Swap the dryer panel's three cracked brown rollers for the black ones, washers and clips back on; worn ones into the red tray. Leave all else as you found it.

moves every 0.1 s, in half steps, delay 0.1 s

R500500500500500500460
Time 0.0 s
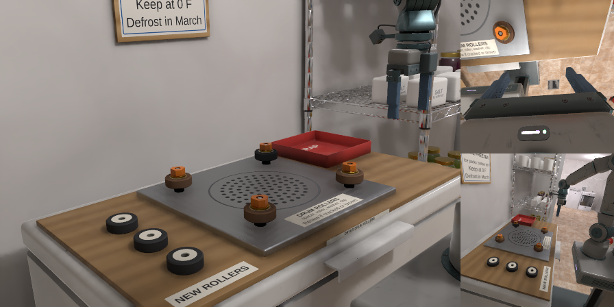C516 R591553488500600500576500565110e593455410

R487502500500500500460
R465506499500500500460
R445516499500500500469
R431530497
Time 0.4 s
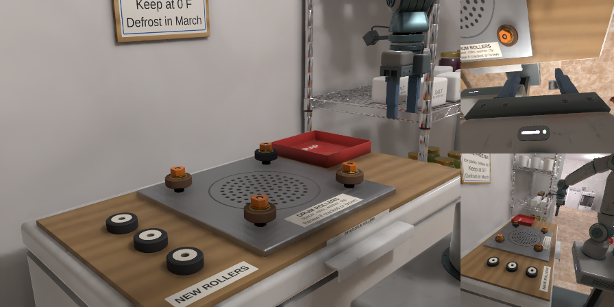C516 R586554488500600500576500565053e592455410

R427544497
R428556500
R434560500
R441560499
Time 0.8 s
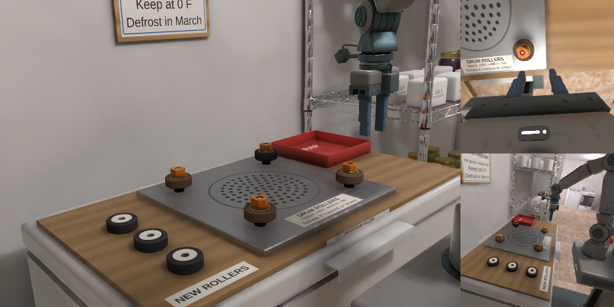C516 R571564488500600499576500565046e590456416

R454552499
R465542499
R480526500
R492510498
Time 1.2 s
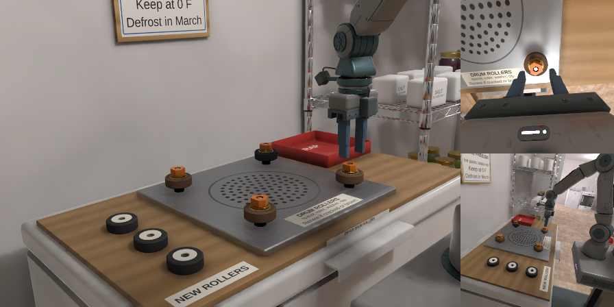C516 R562575488500600499576500565046e587459425

hold
hold
R502502501
R502514501
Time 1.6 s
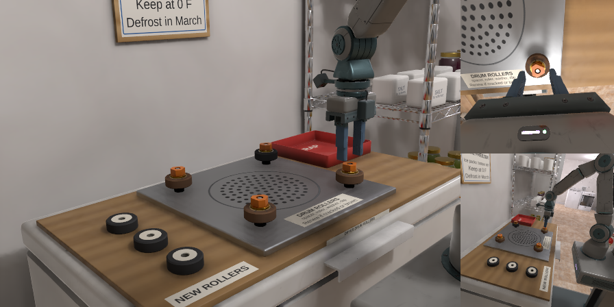C516 R561575488500600500576500565046e587459426

R502526501
R501528503
R501522503
R500512500
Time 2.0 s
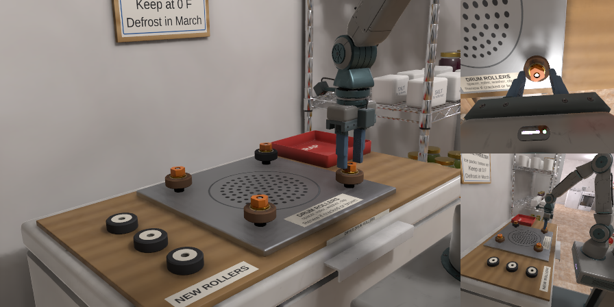C516 R562580488500600499576500565046e586460429

hold
hold
hold
R500500500502500501460
R500500500502500501460
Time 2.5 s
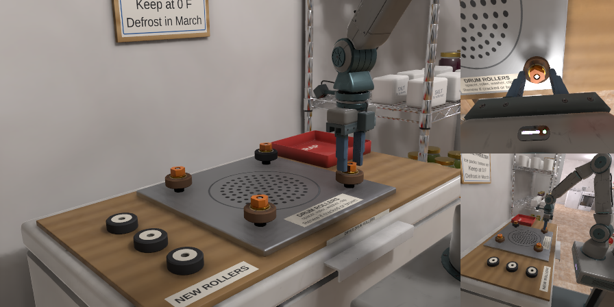C516 R561581488500600500576500565046e586461430

R501500498500500500472
hold
R501492498
R501480498
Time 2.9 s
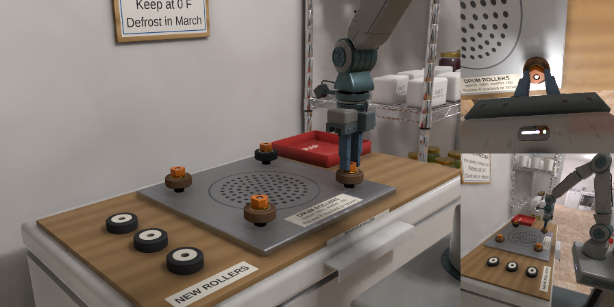C516 R562581488500600500576500565026e586460430

R500460500
R499442502
R482456520
R455484550
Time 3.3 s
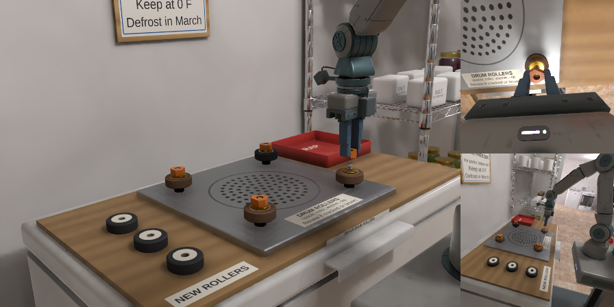C516 R561572489500600500576500565026e587459425

R439516571
R435536574
R445550561
R459564545
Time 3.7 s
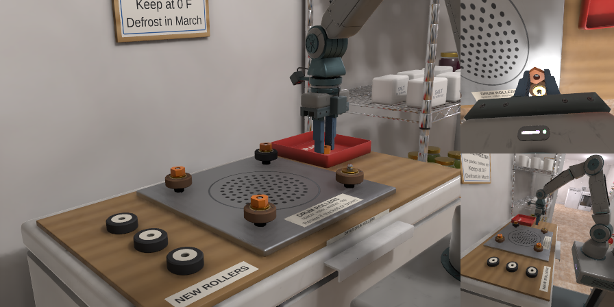C516 R549576503500600499576500565026e582464438

R476564528
R489550515
R496534505
R497526501
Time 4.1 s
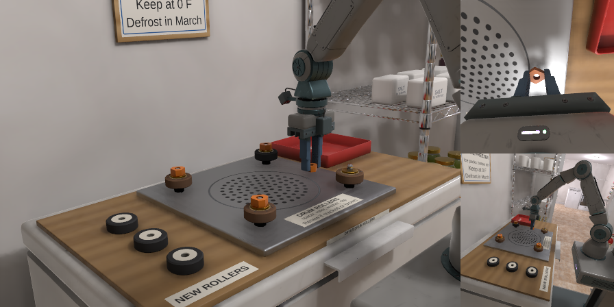C516 R544588508500600500576500565026e577471449

R500516500
hold
hold
R500500500500500500520
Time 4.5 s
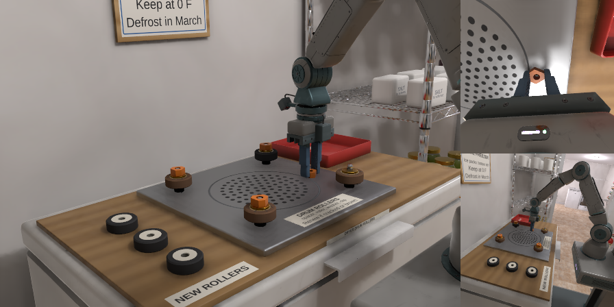C516 R544591508500600500576500565026e576473451

hold
hold
hold
R503498499
R508482493
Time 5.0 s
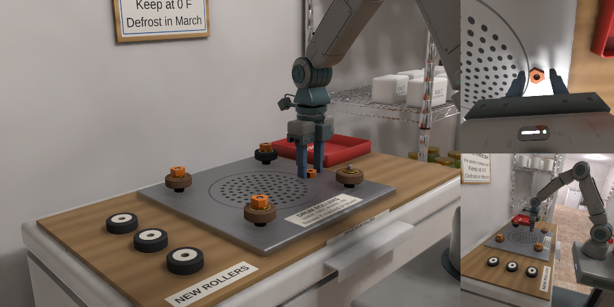C516 R544591508500600500576500566046e576473451

R515464483
R530452463
R548454445
R556470436
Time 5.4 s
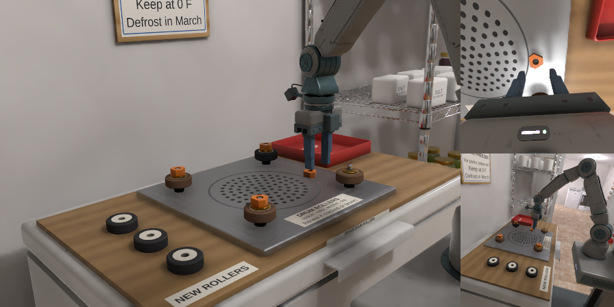C516 R549583502500600500576500565046e579468445

R556488436
R545502450
R532508464
R519512478
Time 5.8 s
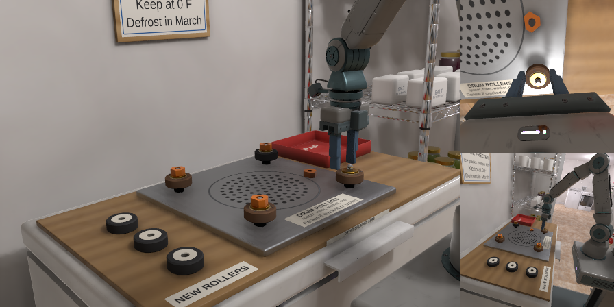C516 R559581490500600500576500565046e585461432

R510512487
R504508495
hold
hold
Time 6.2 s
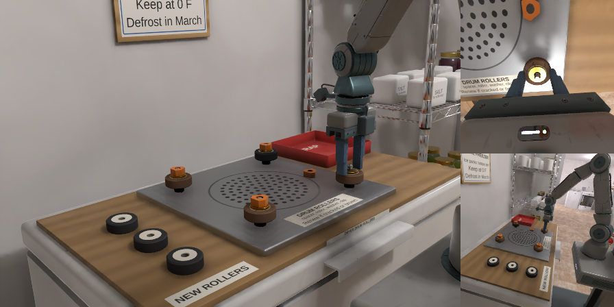C516 R561583488500600500576500565046e585461431

hold
R500500500500500500460
R500500500500500500460
R500500500500500500463
hold
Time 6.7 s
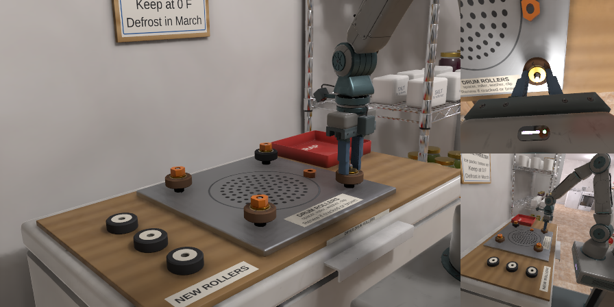C516 R561583488500600500576500565033e585461431

R500490500
R500476500
R500458500
R500444500
R490452511
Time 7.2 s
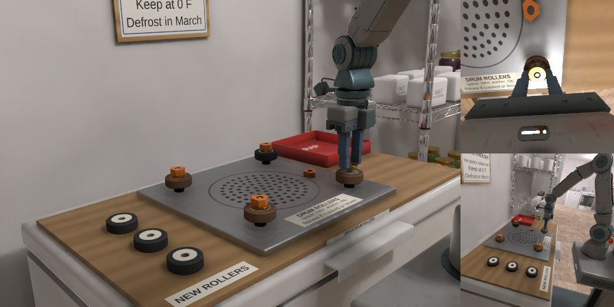C516 R561578488500600500576500565033e586460428

R472482531
R462514544
R462536544
R471546535e488526560
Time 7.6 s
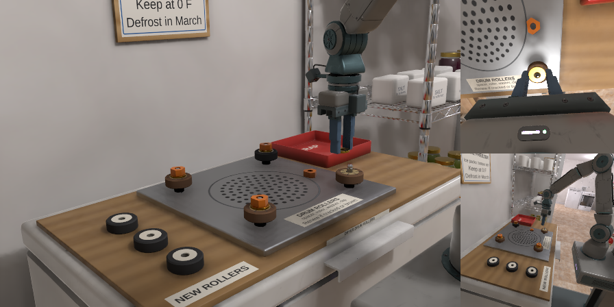C516 R557574493500600500576500565033e585460430

R478556525
R486558516
R491552509
R497540503
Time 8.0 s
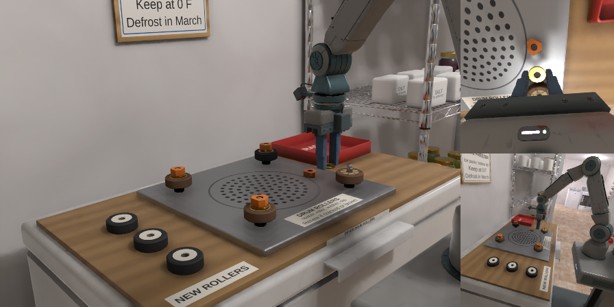C516 R552585499500600500576500565033e582466442

R499528502
R500516500
hold
hold
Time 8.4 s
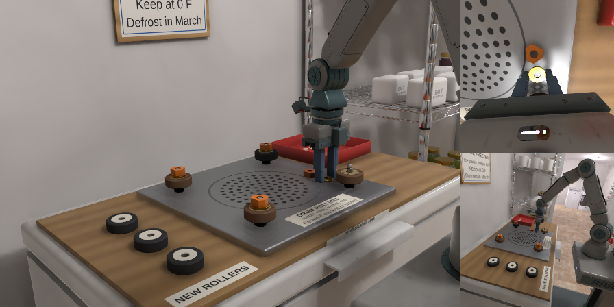C516 R551592500500600500576500565033e580469446

R501502498500500500537
hold
hold
R498502499
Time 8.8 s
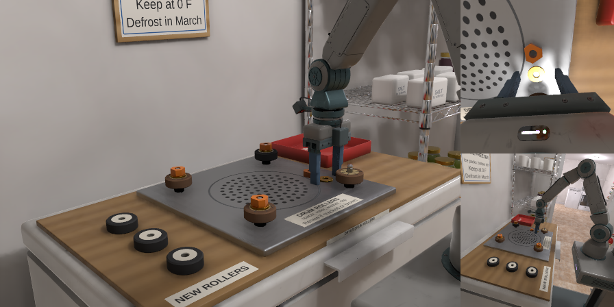C516 R551592500500600500576500565069e580469446

R501500498
R510490489
R520480476
R533476462
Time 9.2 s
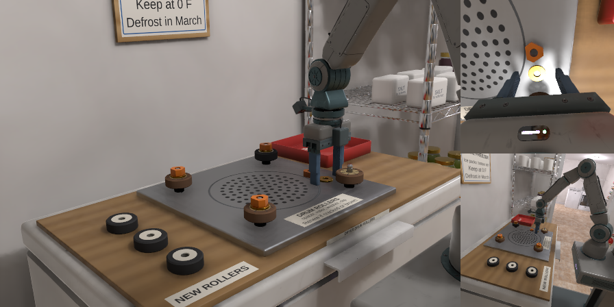C516 R552591499500600500576500565070e581468445

R541482455
R537490458
R528496469
R515498483
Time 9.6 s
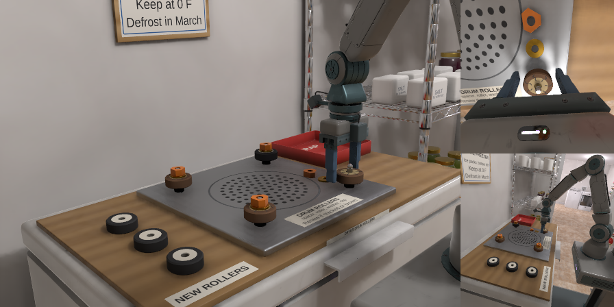C516 R559587490500600500576500565070e585463436

R507500494
hold
hold
R500500500500500500460
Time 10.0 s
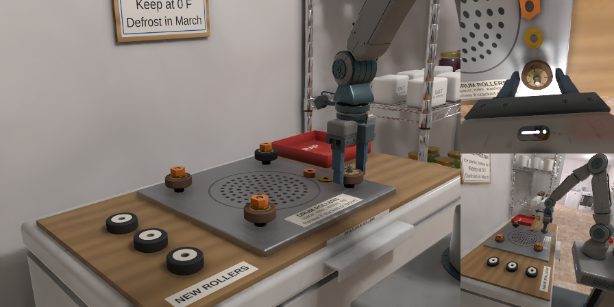C516 R561587488500600500576500565070e585462434

R500500500500500500460
R500500500500500500460
R500498500500500500490
R500496500500500500490
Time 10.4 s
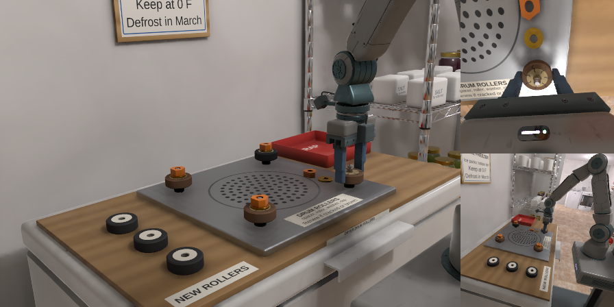C516 R561587488500600500576500565057e585462434

R500478500500500500490
R500456500
R500430500
R499420506
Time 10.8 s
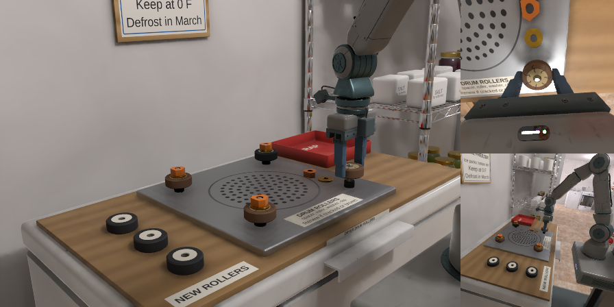C516 R561582488500600500576500565057e586461431

R503442541
R506476578
R508498601498502499500
R509500605
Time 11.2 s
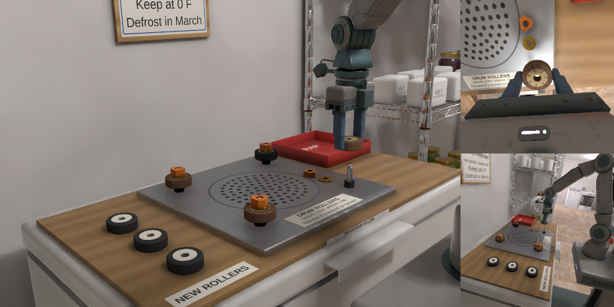C516 R562570496500600500576500565057e587460429

R509498604
R509500604
R509500604
R509502604
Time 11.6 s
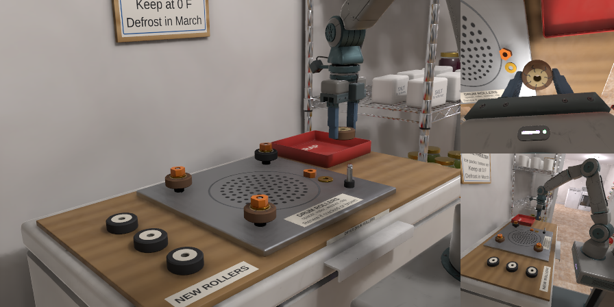C516 R564571519500600499576500565057e587468446

R509506604
R509510604
R508520603
R508528598502502501500
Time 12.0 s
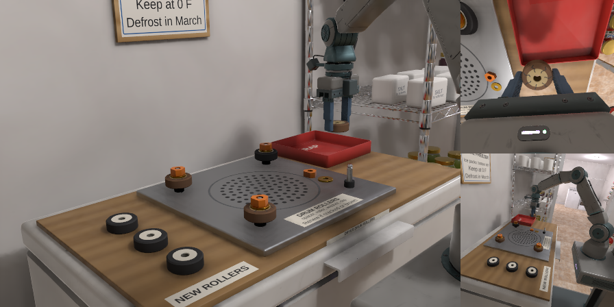C516 R566572541500600499576501565057e586480462

R507536594
R509538586
R507536567
R504526548
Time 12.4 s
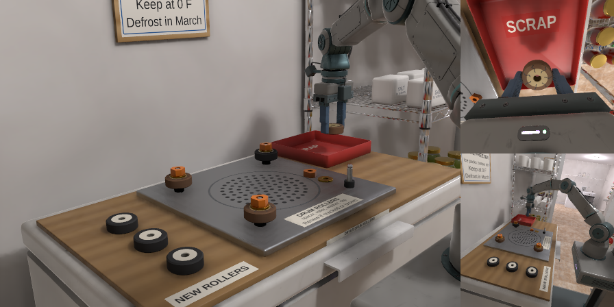C516 R568579561500600499576501564057e585498478

R502512525
hold
hold
hold
